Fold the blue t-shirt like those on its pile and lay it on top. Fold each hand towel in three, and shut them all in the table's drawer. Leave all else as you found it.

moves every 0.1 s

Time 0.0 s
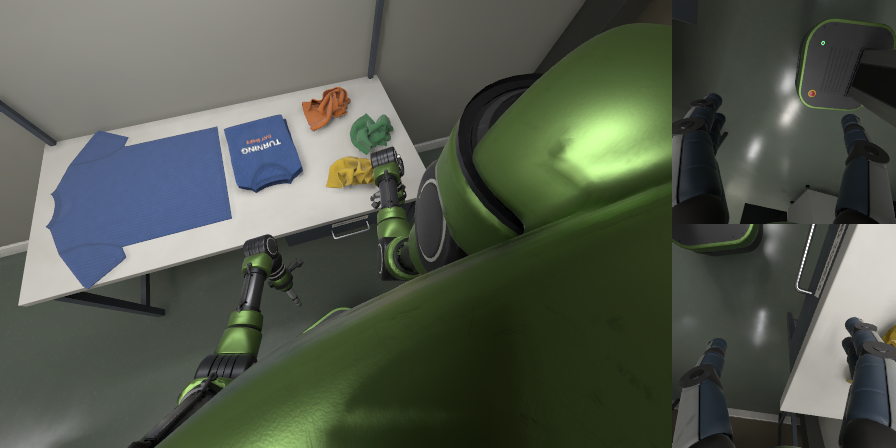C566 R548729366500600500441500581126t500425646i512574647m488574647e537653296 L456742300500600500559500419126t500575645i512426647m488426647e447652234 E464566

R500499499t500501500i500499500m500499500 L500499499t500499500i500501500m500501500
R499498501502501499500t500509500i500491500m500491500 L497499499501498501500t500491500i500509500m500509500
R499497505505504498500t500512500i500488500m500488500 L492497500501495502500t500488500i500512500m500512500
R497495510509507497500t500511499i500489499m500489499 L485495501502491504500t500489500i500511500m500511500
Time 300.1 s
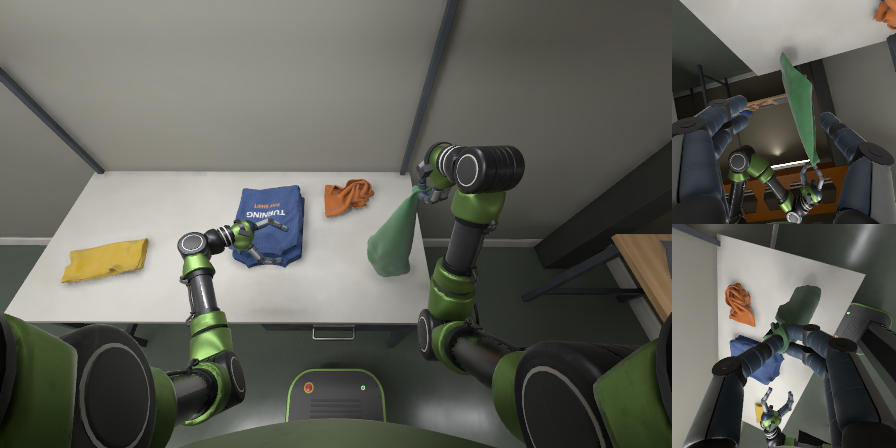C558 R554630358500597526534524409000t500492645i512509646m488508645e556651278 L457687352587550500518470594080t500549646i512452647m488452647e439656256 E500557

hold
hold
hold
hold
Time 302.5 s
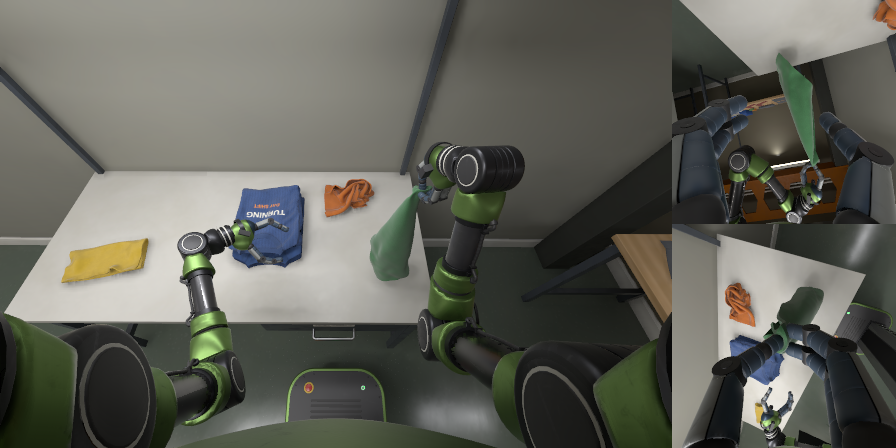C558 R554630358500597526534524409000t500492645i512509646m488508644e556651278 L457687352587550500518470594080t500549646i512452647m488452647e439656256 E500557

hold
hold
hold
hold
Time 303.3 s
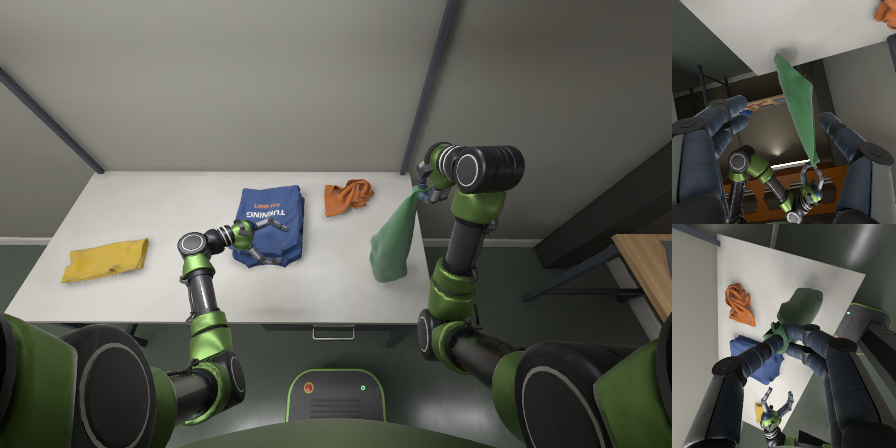C558 R554630358500597526534524409000t500492645i512509646m488508644e556651278 L457687352587550500518470594080t500549646i512452647m488452647e439656256 E500557

hold
hold
hold
hold
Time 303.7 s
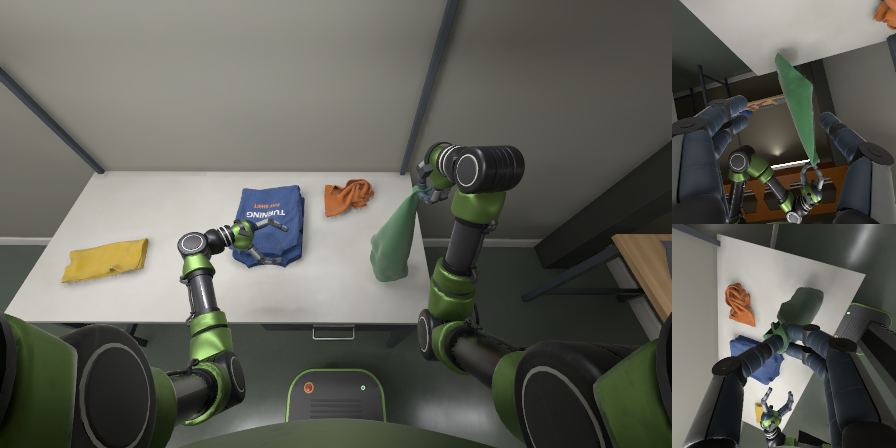C558 R554630358500597526534524409000t500492645i512509646m488507644e556651278 L457687352587550500518470594080t500549646i512452647m488452647e439656256 E500557

hold
hold
hold
hold
hold
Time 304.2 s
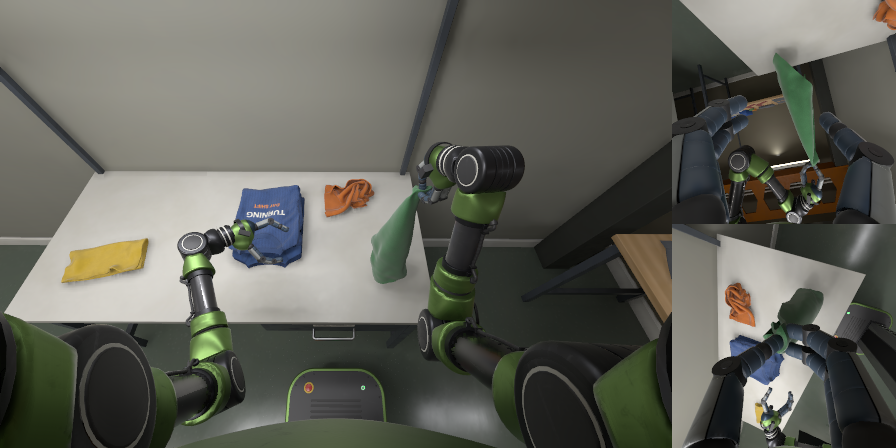C558 R554630358500597526534524409000t500492645i512509646m488507644e556651278 L457687352587550500518470594080t500549646i512452647m488452647e439656256 E500557

hold
hold
hold
hold
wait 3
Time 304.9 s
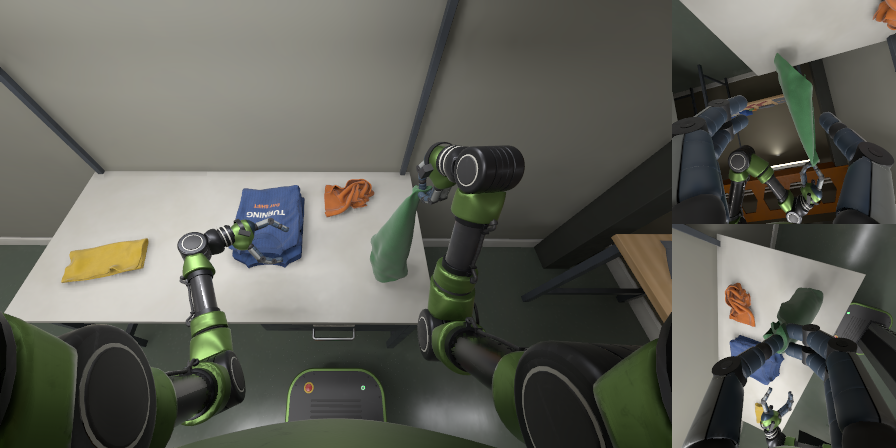C558 R554630358500597526534524409000t500492645i512509646m488507644e556651278 L457687352587550500518470594080t500549646i512452647m488452647e439656256 E500557

R499503498500499500500 L498501499
R498507497499499500500 L494502498
R495513495498498500500 L490504498
R494518494498497499500 L486506497499500500500
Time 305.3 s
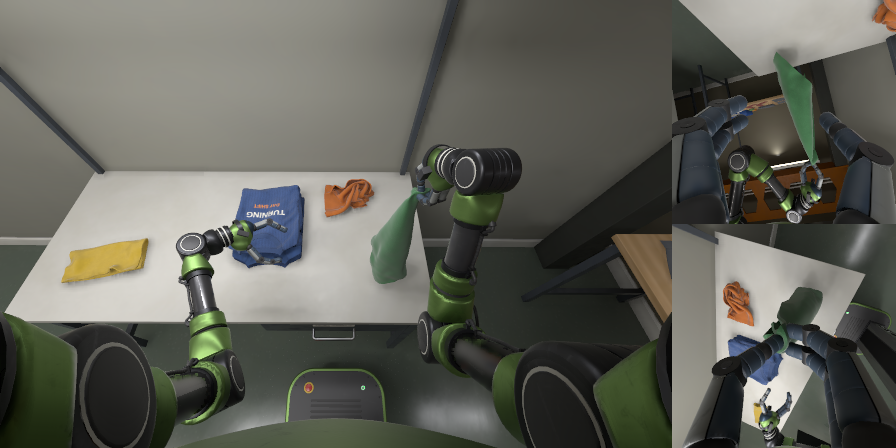C558 R553632357500597525535524409000t500492645i512509646m488507644e556652276 L455688352587550500517470594080t500549646i512452647m488452647e439656257 E500557

R492524493497495499500 L482509497
R490528492497494499500 L478511496
R489532492496494499500 L476511496499499500500
R488532491496494499500 L475512496
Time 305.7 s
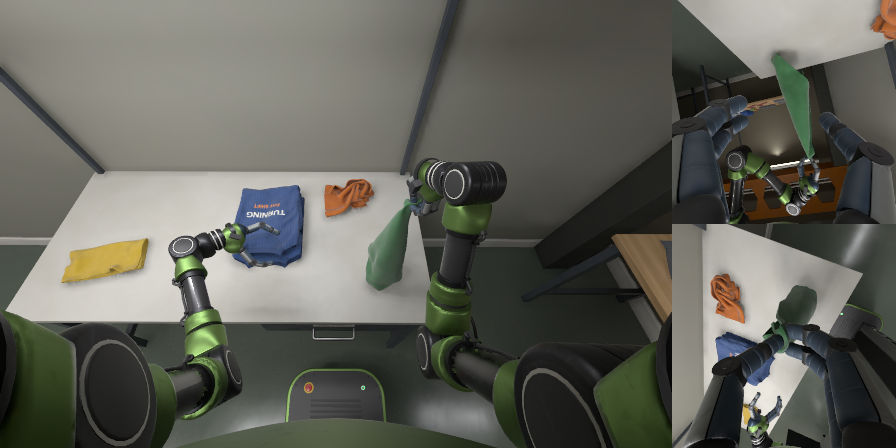C558 R550641355500598521540520411000t500492645i512509646m488507644e555654269 L448692351587550499517471594080t500549646i512452647m488452647e437656259 E500557

R487532491496494499500 L476512496
R485531491496494499500 L477512496
R482529492496495499500 L478511496499500500500
R478525492497495499500 L480511495
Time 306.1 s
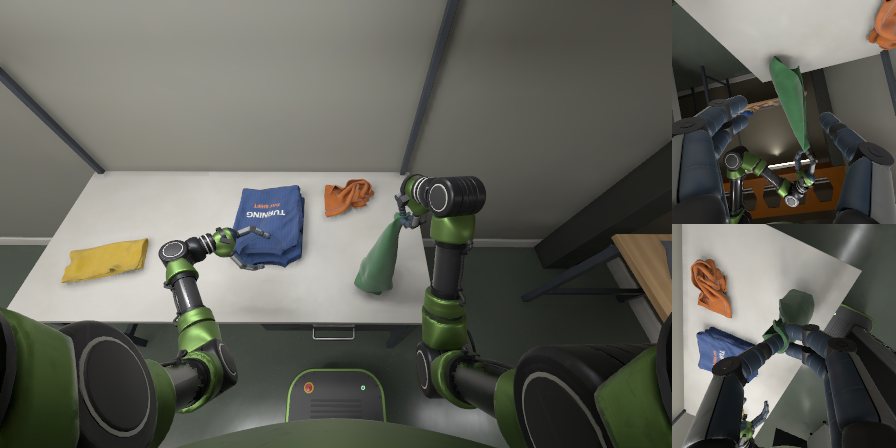C558 R545652353500599516546515413000t500492645i512509646m488507644e554656262 L440696350587549500516472595080t500549646i512452647m488452647e434655262 E500557

R475522492497494500500 L481511496
R472520492497493500500 L483511496499500500500
R471518492497492500500 L484511496499499500500
R469517492498492500500 L486510496
